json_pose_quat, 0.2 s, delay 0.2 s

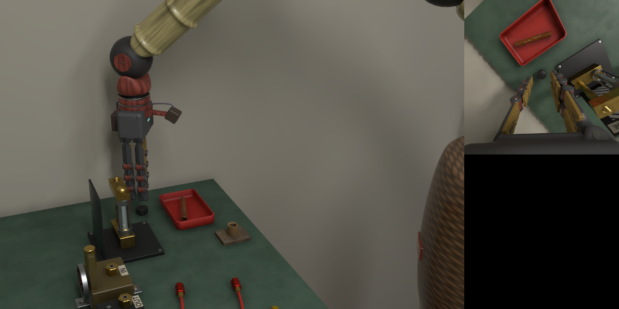R 774 -67 69, -1 0 -100, -8 100 0, 40. Camera 369 988 654, 18 -89 -42, -98 -20 1
{"arm": {"position": [0.774, -0.067, 0.069], "rotation": [0.006, 0.038, -0.999, -0.001], "gripper": 0.040}}

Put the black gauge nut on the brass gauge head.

{"arm": {"position": [0.774, -0.067, 0.051], "rotation": [0.005, 0.037, -0.999, -0.001]}}
